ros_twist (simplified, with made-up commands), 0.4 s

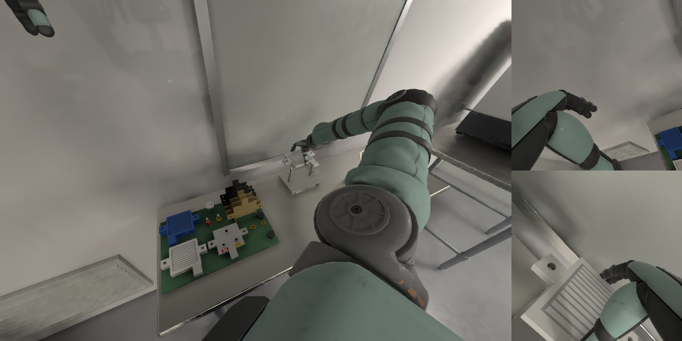R 361 -679 197, 2 -1 -100, 93 -37 2, 81, tips 13 -18 99, 18 94 102, 3 94 103. L 423 -76 688, 0 0 -100, -100 0 0, 81, tips 13 10 103, 18 -89 104, 3 -90 105. Base. Head -46 41. Camera 52 -64 692, 52 -54 -66, -72 -70 0

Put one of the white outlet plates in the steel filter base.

right_twist: {linear: {x: -0.009, y: -0.076, z: -0.048}, angular: {x: 0.00, y: 0.00, z: 0.00}}
right_gripper: {position: 0.081}
right_thumb: {thumb_x: 0.000, thumb_y: 0.000, thumb_z: 0.000}
right_index: {index_x: 0.000, index_y: 0.000, index_z: 0.000}
right_middle: {middle_x: 0.000, middle_y: 0.000, middle_z: 0.000}
left_twist: {linear: {x: 0.000, y: 0.000, z: 0.000}, angular: {x: 0.00, y: 0.00, z: 0.00}}
left_gripper: {position: 0.081}
left_thumb: {thumb_x: 0.000, thumb_y: 0.000, thumb_z: 0.000}
left_index: {index_x: 0.000, index_y: 0.000, index_z: 0.000}
left_middle: {middle_x: 0.000, middle_y: 0.000, middle_z: 0.000}
cmd_vel: {linear: {x: 0.000, y: 0.000}, angular: {z: 0.000}}
head: {pan: 0.00, tilt: 0.00}
